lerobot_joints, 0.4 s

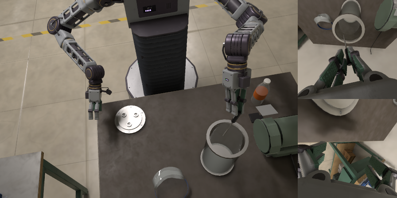R joints -15 60 -4 125 -160 65 -46, 528 -421 131, 63 -21 -75, 76 1 64, 112. L joints 79 27 -49 76 -130 90 -127, 790 177 469, 59 -7 -81, -24 94 -25, 15. Torso joints 250. Camera 1191 -125 1294, -52 0 -86, 14 99 -9
{"right_j1.pos": -15.1, "right_j2.pos": 60.5, "right_j3.pos": -4.5, "right_j4.pos": 124.9, "right_j5.pos": -159.8, "right_j6.pos": 64.9, "right_j7.pos": -46.3, "right_grip.pos": 100, "left_j1.pos": 79.2, "left_j2.pos": 26.6, "left_j3.pos": -49.0, "left_j4.pos": 75.9, "left_j5.pos": -129.9, "left_j6.pos": 89.7, "left_j7.pos": -127.0, "left_grip.pos": 13, "t1.pos": 250.1}

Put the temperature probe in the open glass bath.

{"right_j1.pos": -15.0, "right_j2.pos": 60.5, "right_j3.pos": -4.6, "right_j4.pos": 124.8, "right_j5.pos": -159.7, "right_j6.pos": 64.9, "right_j7.pos": -46.4, "right_grip.pos": 100, "left_j1.pos": 79.1, "left_j2.pos": 26.0, "left_j3.pos": -49.5, "left_j4.pos": 74.2, "left_j5.pos": -129.7, "left_j6.pos": 89.6, "left_j7.pos": -127.5, "left_grip.pos": 0, "t1.pos": 250.1}
